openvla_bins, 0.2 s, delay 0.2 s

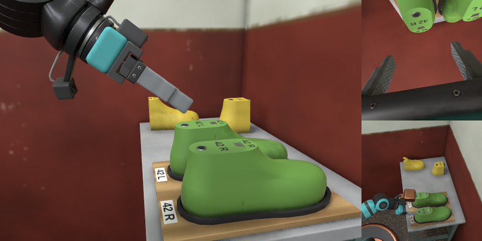R -8 -36 343, 79 52 31, -19 -27 94, 85. Camera 269, -2 -96 -28

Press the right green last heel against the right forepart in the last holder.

done
